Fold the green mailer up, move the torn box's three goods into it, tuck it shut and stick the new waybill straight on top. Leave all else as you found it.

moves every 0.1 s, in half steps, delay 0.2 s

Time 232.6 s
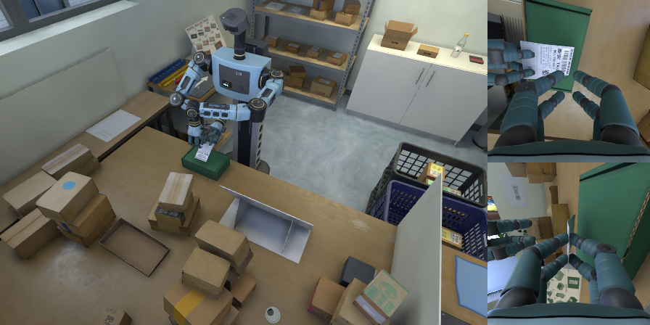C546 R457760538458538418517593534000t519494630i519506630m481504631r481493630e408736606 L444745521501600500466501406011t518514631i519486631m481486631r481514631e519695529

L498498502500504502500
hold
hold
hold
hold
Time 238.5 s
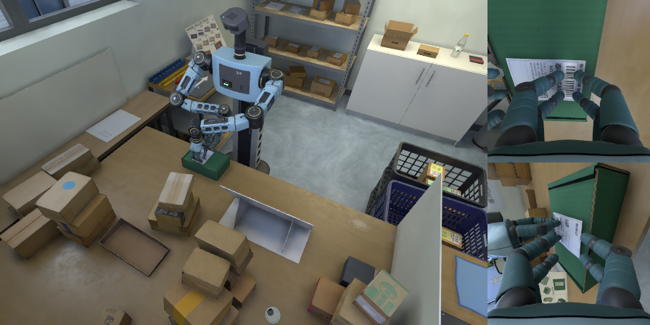C546 R458770547461554426525584548032t519476631i519524631m481525631r481476631e407739611 L446775523501600502454502411012t519514632i519486631m481486631r481514631e520708531

R502500502
hold
Lt499503501
R500500502498498500500 L502508500
R492496517491494504500 L502502500500500500500
R485492532482490509500 L502496502498500502500
R479490545475486511500 L502490502498498502500t500503501
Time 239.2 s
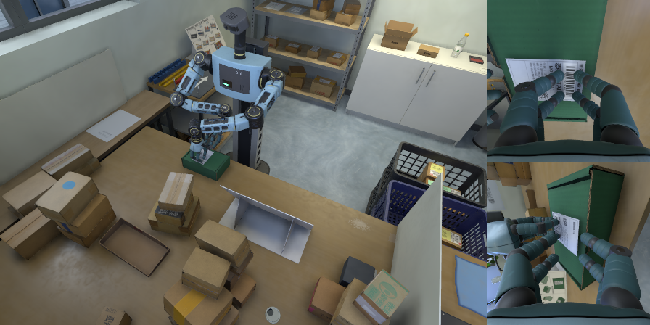C546 R459770548461554426525584548032t519476631i519524631m481524631r481476631e407739611 L446775523501600502454502411012t518514631i519486631m481486631r481514631e520708531

R475490550473484513500 L505484507498498502500
R471492549475486511500 L513484525498498502500t501500500r500501500
R466496544478488510500t500500501e454474533 L523488546498498502500t500498499r500498499
R461498541478490508500 L532494562498500502500t500497499r500497499
R455500538478490508500t500493500i500506500m500506500r500494500 L534498564498500502500
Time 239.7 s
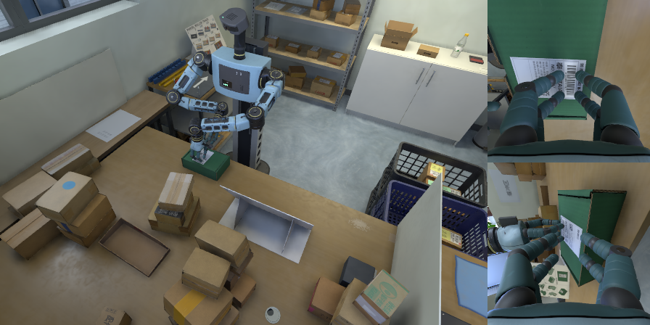C546 R454768556465540415516592537032t519476631i519524631m481524631r481476631e400737617 L446773524500600500455500411015t518517632i519486631m481486631r481517632e522708530

R439502539478488508500t500482500i500518500m500518500r500482500e444466572 L526508550e520502492
R423502537480486508500t500483500i500518500e439454589 L514518529
R424502533482488507500 L508520512
R436502526487490505500m500506500 L503516505500500500500
R447502520491492504500 L502510500
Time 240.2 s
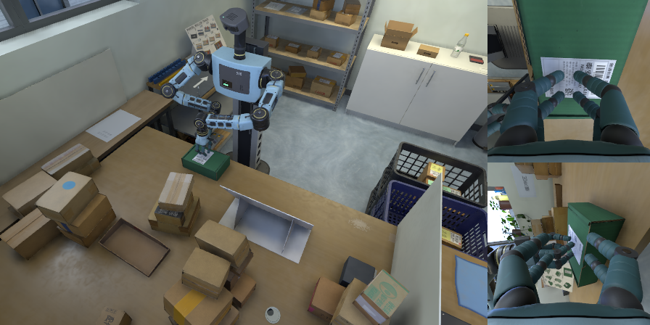C546 R444768563470525408508597523060t519462631i519537631m481537631r481463632e390730629 L451774534499600498455498411012t518514631i519486631m481486631r481514631e527708528

R452500517493494503500i500501500
R441500519491492502500e474456566 L502494500502500498500
R428502522489490502500e476448579 L504482503
R426502524489490502500e483450584 L509478514
R436500522489492502500e489458573 L515484528498500502500
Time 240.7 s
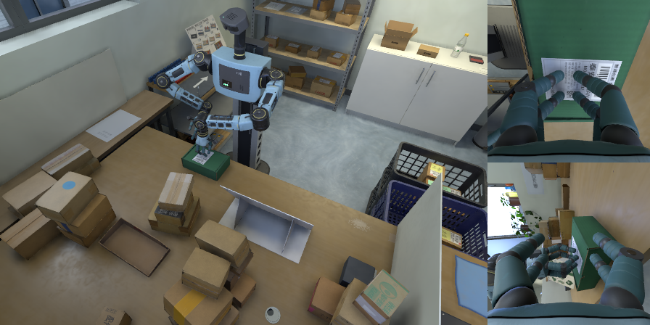C546 R432768567476517405504599516069t519458631i519543631m481543631r481458631e383721641 L451775535499600498455498411012t518514631i519486631m481486631r481514631e527709528

R460500516 L515500526
L511516517
L505520505
R500500500500500502500 L504516503
L502510500
